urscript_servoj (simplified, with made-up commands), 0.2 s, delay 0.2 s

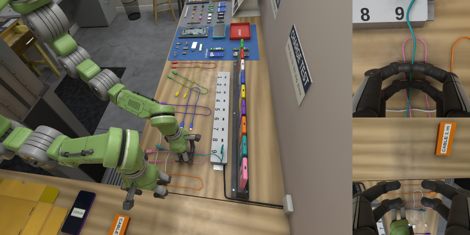R joints 7 -9 90 35 111 158 -75, 516 -248 156, 0 0 -100, -100 1 0, 35, tips 18 -26 130, 18 26 131, -18 26 131, -18 -26 131. L joints -28 13 48 37 142 103 -97, 592 -50 9, 25 -2 -97, -6 -100 0, 0, tips 18 7 131, 18 -6 131, -18 -6 131, -18 6 131. Torso joints 673. Base. Camera 712 -423 756, -21 58 -78, 98 17 -14
right: servoj([0.1149, -0.1515, 1.5754, 0.6136, 1.9415, 2.7591, -1.3073])
right: rq_move(184)
right: set_thumb([0.018, -0.026, 0.130])
right: set_index([0.018, 0.026, 0.131])
right: set_middle([-0.018, 0.026, 0.131])
right: set_ring([-0.018, -0.026, 0.131])
left: servoj([-0.4973, 0.2231, 0.8440, 0.6500, 2.4778, 1.7947, -1.6980])
left: rq_move(255)
left: set_thumb([0.018, 0.007, 0.131])
left: set_index([0.018, -0.006, 0.131])
left: set_middle([-0.018, -0.006, 0.131])
left: set_ring([-0.018, 0.006, 0.131])
set_torso([0.673])
set_base([0.000, 0.000, 0.0000])

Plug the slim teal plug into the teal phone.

right: servoj([0.1152, -0.1537, 1.5774, 0.6144, 1.9416, 2.7597, -1.3079])
right: rq_move(220)
right: set_thumb([0.018, -0.019, 0.128])
right: set_index([0.018, 0.017, 0.127])
right: set_middle([-0.018, 0.018, 0.127])
right: set_ring([-0.018, -0.018, 0.127])
left: servoj([-0.5061, 0.1553, 0.9543, 0.6916, 2.4188, 1.8986, -1.7485])
left: set_thumb([0.018, -0.001, 0.127])
left: set_index([0.018, 0.005, 0.125])
left: set_middle([-0.018, 0.006, 0.125])
left: set_ring([-0.018, -0.005, 0.124])
